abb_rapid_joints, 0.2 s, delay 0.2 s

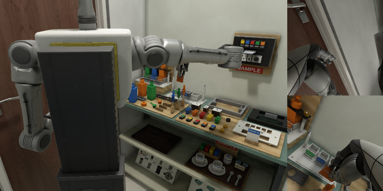R joints 21 82 -32 128 40 -87 94, 545 -481 227, 1 -1 -100, 74 -67 2, 0, tips 17 43 134, 26 59 135, 7 58 135, -11 47 60. L joints -6 9 -18 136 -129 -96 -123, 204 317 441, -28 33 90, 0 -94 35, 104, tips 9 10 133, 25 -112 135, 6 -113 135, -11 -113 131. Torso joints 801. Base. Camera -701 -161 612, 92 -5 -39, -6 -100 0
T_ROB_R: MoveAbsJ [21.5,82.4,-31.8,128.4,40.1,-86.5,93.8], vmax, fine, tool0;
T_ROB_R: g_MoveTo 0.0;
T_ROB_R: Set_thumb [17.3,42.9,134.0];
T_ROB_R: Set_index [26.0,58.9,135.1];
T_ROB_R: Set_middle [7.0,58.4,135.4];
T_ROB_R: Set_ring [-11.0,46.7,60.3];
T_ROB_L: MoveAbsJ [-6.0,8.7,-18.4,136.1,-128.7,-96.4,-123.0], vmax, fine, tool0;
T_ROB_L: g_MoveTo 103.7;
T_ROB_L: Set_thumb [8.8,10.0,133.1];
T_ROB_L: Set_index [24.9,-112.4,134.9];
T_ROB_L: Set_middle [6.5,-112.6,135.3];
T_ROB_L: Set_ring [-11.4,-113.2,131.3];
Set_torso [801.1];
Set_base [0.0,0.0,0.0];

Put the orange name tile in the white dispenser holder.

T_ROB_R: MoveAbsJ [19.5,82.6,-32.4,113.3,38.9,-72.6,84.9], vmax, fine, tool0;
T_ROB_R: Set_thumb [17.3,53.0,130.0];
T_ROB_R: Set_index [24.9,54.4,133.4];
T_ROB_R: Set_middle [6.6,53.4,133.1];
T_ROB_R: Set_ring [-10.9,46.8,60.4];
